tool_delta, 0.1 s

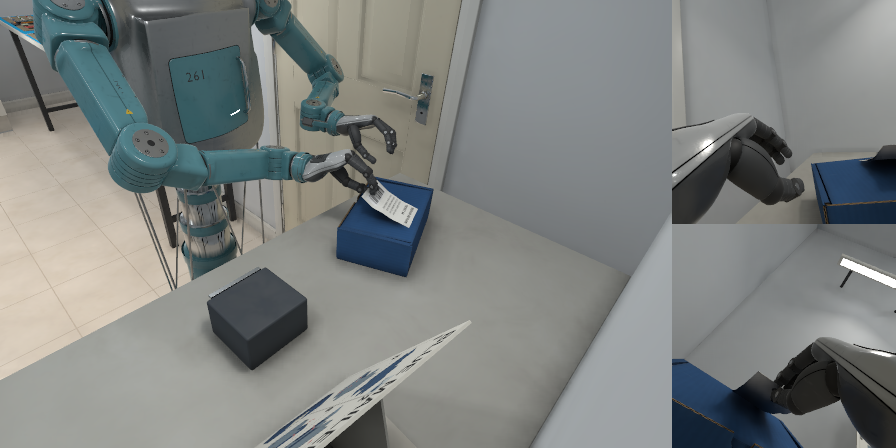R 85 427 730, 79 54 -31, 45 -84 -30, 0, tips 15 42 124, 21 53 125, 4 55 125. L 122 430 907, 48 57 -67, -80 60 -6, 32, tips 15 -24 124, 21 -70 125, 4 -71 126. Base. Camera 555, 2 58 82, 100 -3 0

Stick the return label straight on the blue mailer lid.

R498487503505500500501t500505498i500496498m500498499 L500500500500500500499t500500500i500500500m500499500 B500500500
